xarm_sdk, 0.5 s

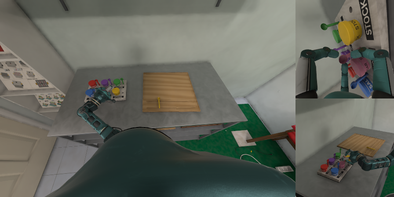R 624 185 86, 85 -26 -45, -9 78 -62, 34, tips 0 -25 137, 22 12 136, -22 13 137. Base. Camera 98 -14 689, 53 -11 -84, -21 -98 0
arm.set_servo_cartesian([623.6, 184.9, 85.6, -126.0, 39.6, -131.7])
arm.set_gripper_position(197)
arm.move_thumb(0.0, -25.5, 136.6)
arm.move_index(21.5, 12.4, 136.2)
arm.move_middle(-22.4, 12.9, 136.9)
base.move(0.0, 0.0, 0.0)

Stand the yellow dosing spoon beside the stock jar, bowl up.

arm.set_servo_cartesian([574.9, 108.1, 110.4, -149.7, 23.7, -147.9])
arm.set_gripper_position(205)
arm.move_thumb(0.0, -25.9, 136.6)
arm.move_index(22.5, 13.4, 136.7)
arm.move_middle(-22.5, 13.0, 136.9)
